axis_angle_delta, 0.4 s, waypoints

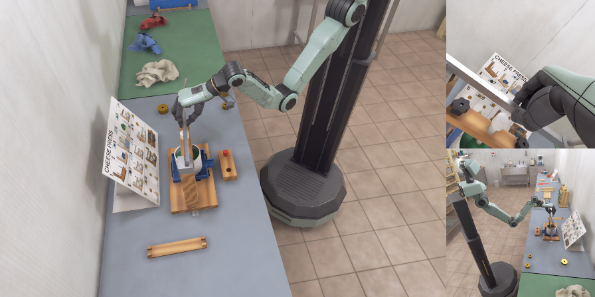R 707 -318 1153, 20 -27 -94, 66 -67 33, 6, tips 21 42 149, 31 67 151, 8 67 150, -13 52 67. Base. Camera 1307 311 1969, -52 -39 -75, -58 82 -3

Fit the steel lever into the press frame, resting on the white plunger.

position: 0.2 -0.2 -0.1; rotation: 0.72 0.69 -0.05 8.2; gripper: 0.0; thumb: 0.5 2.9 -1.2; index: -0.3 -1.6 -0.6; middle: -0.1 -1.1 -0.6; ring: 0.0 0.0 0.0
base: 0.0 0.0 0.0
